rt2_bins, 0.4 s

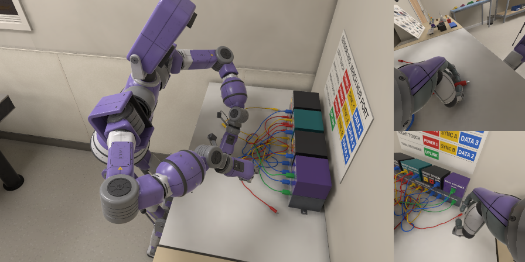R 447 -179 193, 2 34 -94, 100 6 5, 12, tips 17 28 107, 17 66 108, 7 43 74, -10 40 66. L 327 57 -4, -32 -1 -95, -4 100 0, 0, tips 18 -35 106, 21 -56 107, 6 -43 69, -10 -41 61. Base. Camera 446 -852 1041, -17 70 -69, 98 20 -3

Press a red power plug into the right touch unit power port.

0 128 128 128 128 128 128 223 128 128 128 128 128 128 128 128 128 128 128 128 128 128 140 129 128 130 255 128 128 128 128 129 128 128 128 126 128 127 125 128 128 128
